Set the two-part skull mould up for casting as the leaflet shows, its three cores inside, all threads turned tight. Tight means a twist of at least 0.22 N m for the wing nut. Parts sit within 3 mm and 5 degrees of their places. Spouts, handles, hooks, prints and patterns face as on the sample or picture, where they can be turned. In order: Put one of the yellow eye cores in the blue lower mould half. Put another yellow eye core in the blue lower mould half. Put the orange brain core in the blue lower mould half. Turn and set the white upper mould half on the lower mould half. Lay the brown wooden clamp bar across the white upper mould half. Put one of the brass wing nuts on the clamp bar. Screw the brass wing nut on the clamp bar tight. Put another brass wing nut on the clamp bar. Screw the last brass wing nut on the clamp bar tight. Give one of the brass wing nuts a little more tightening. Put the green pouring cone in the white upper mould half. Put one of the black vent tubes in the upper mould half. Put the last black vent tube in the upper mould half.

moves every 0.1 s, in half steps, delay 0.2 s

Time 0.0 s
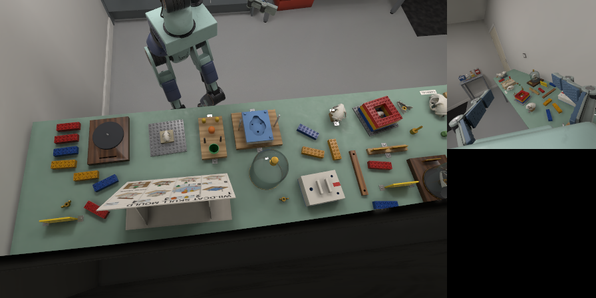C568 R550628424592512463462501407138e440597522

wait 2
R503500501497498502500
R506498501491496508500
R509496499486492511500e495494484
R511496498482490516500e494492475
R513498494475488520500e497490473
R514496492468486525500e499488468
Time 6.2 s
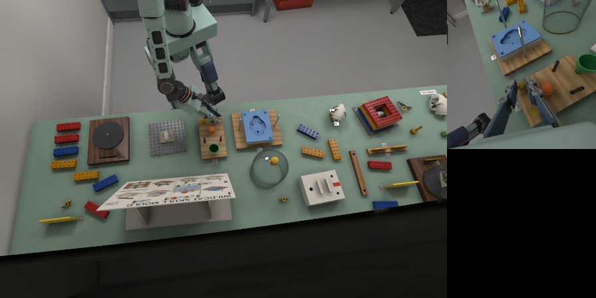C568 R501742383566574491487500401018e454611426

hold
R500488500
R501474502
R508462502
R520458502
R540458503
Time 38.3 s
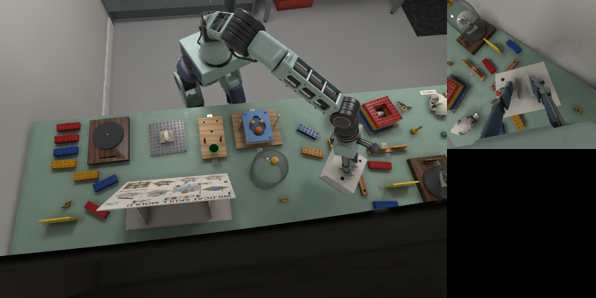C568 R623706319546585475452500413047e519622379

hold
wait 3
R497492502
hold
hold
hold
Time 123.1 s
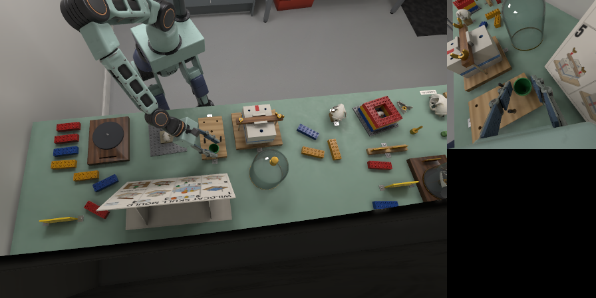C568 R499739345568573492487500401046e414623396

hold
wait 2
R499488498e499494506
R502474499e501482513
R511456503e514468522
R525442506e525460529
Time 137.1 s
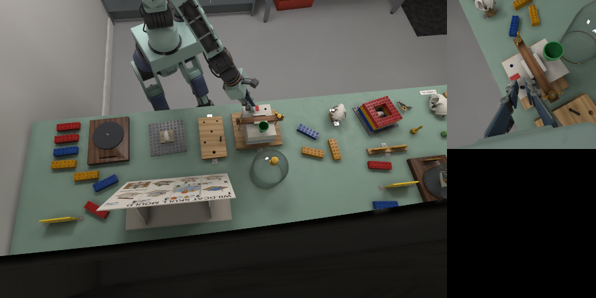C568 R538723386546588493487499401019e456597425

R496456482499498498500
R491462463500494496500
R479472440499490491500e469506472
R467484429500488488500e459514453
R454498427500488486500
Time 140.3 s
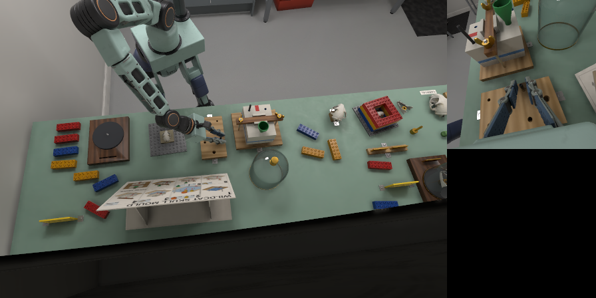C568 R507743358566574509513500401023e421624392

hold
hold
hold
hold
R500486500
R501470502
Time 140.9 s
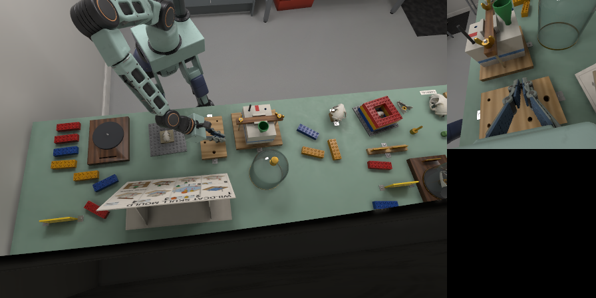C568 R507743358566574509513500401007e421624392

R503454508
R507444519
R517432539
R527428558
R537428571
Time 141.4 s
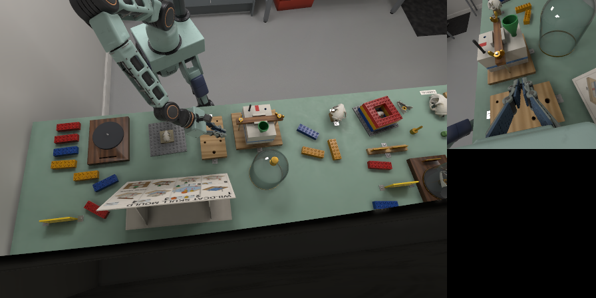C568 R508732361566575509513500401007e422617398

R547434572
R558444563
R569454549
R582472529
R596486518499500498500
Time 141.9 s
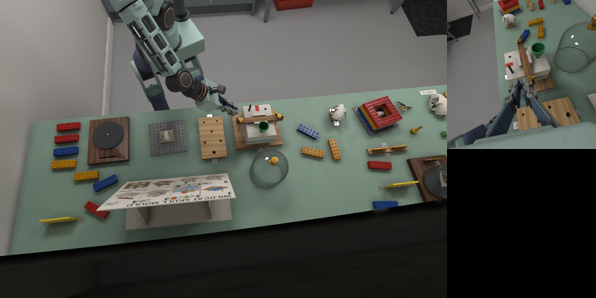C568 R520715378566575508513500401007e429602415

R602502516
R601514522
R584520525
R566520530e534522472
R543518523e519518478
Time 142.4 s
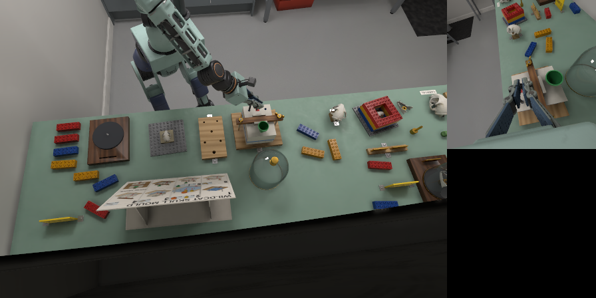C568 R546714384566575508513499401007e443603412

R526512515e512512485
R509506506
R502502503
hold
hold
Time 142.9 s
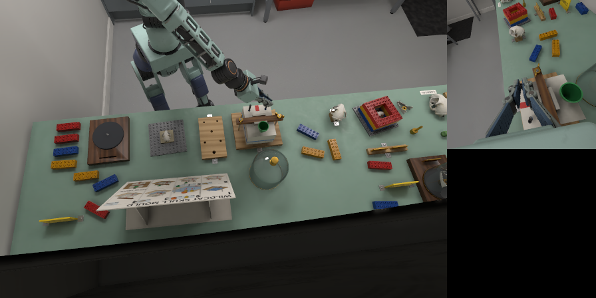C568 R554718389566574508513499401007e449606408

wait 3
R500506500503498501500
R500514500
R502518499
R502516499
R500514500
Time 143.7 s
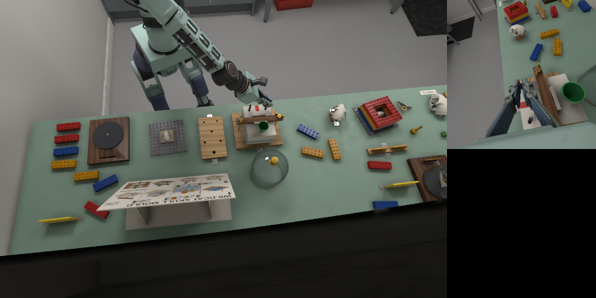C568 R555720389566574509514500401007e449607406

R500514500
R500514500
R500512500
R500508500
hold
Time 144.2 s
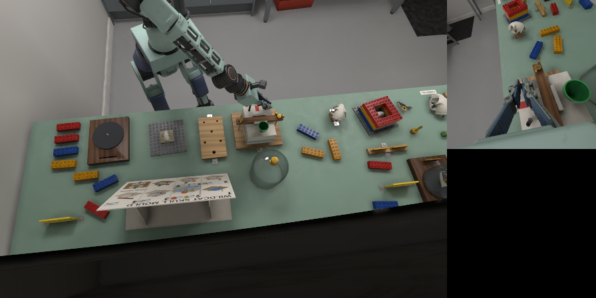C568 R555723389566574509514500401007e449610402

hold
R500500500500500500511
hold
hold
hold
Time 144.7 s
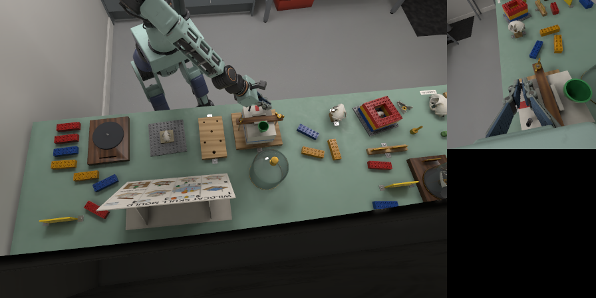C568 R555724389566574509514500401007e449611402

hold
hold
hold
hold
hold
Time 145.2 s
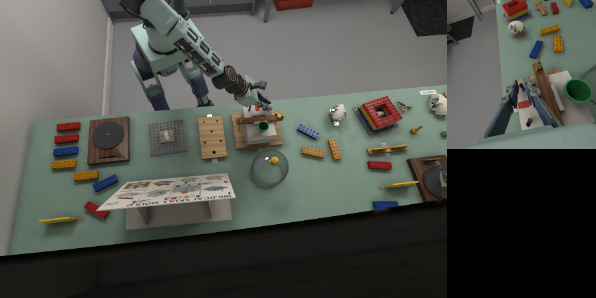C568 R555724389566574509514500401018e449611401

R500486500
R500474500
R500462500
R498458501500500500510
R493456504
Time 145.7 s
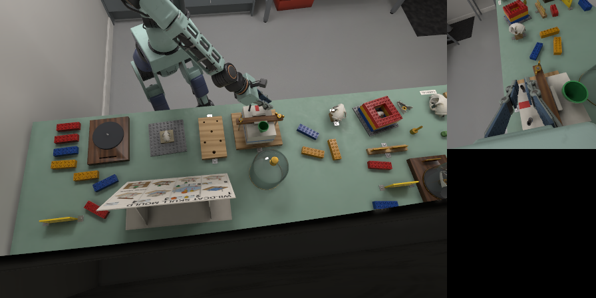C568 R555720389566574509514500401018e449609404

R483458511
R468448520
R457436529
R458436531
R467450526
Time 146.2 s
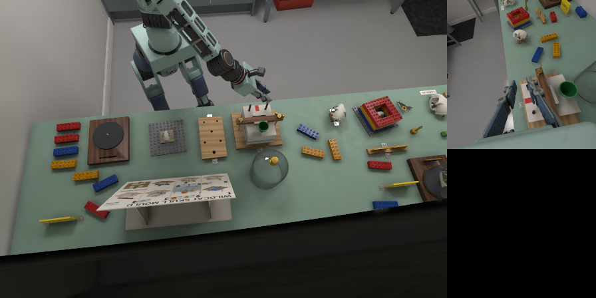C568 R550707392566574509513500401028e446600417

R476464518
R483476511
R493490504
hold
hold
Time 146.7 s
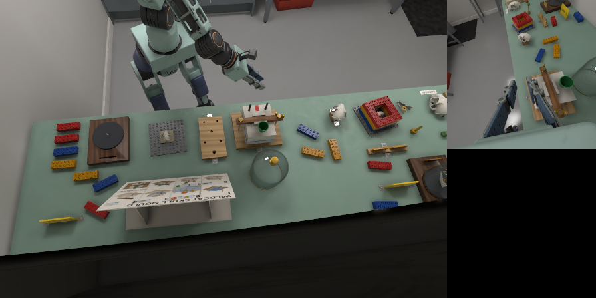C568 R542696397566574509513500401028e444592437

hold
hold
hold
hold
hold
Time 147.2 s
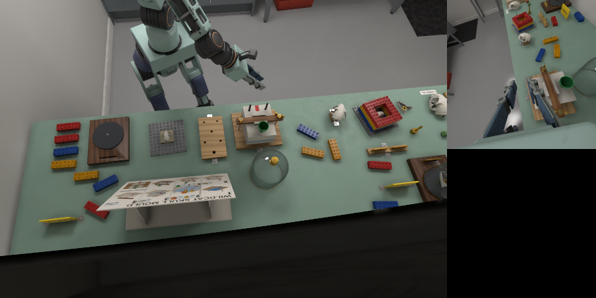C568 R542696397566574509514500401028e444592437

hold
hold
hold
hold
hold
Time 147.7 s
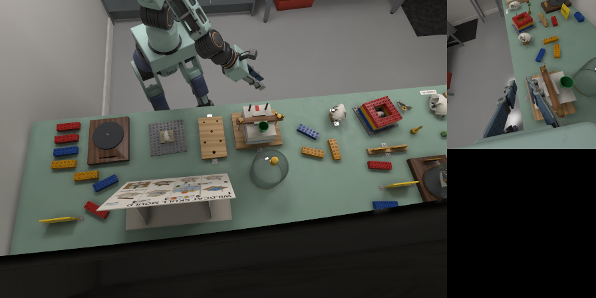C568 R542696397566574509514500401028e444592437

done
